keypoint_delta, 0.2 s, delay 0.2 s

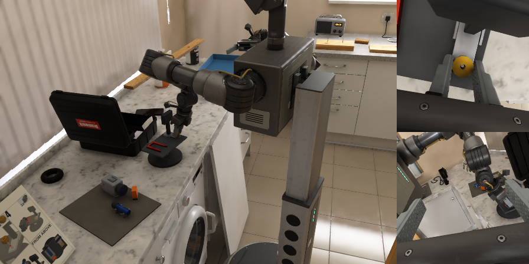R 166 571 1707, -64 7 -76, -75 17 64, 110. L -144 899 1522, -30 94 17, 52 1 86, 27. Base. Camera 1927, -2 51 86, 100 5 0

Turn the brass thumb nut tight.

R499500499 L475499479562501509532500568 B500500500
